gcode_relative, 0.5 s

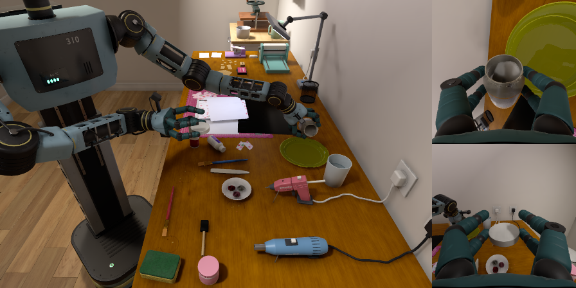R 449 206 291, 82 56 8, 56 -83 5, 47, tips 19 -32 131, 19 31 131, -19 33 131, -19 -32 131. L 574 669 110, 42 54 -72, -37 -62 -69, 53, tips 19 34 130, 19 -35 131, -19 -37 131, -19 36 131. Camera 949 -197 711, -57 54 -61, 69 72 -1

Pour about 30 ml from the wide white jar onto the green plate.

T1 G91 G1 X0.0 Y0.0 Z0.0 A0.0 B0.0 C0.0 S47.2
T1 M100 (middle) 0.0 -1.1 -1.0
T2 G91 G1 X-0.2 Y-0.5 Z0.1 A4.8 B3.8 C0.3 S37.8
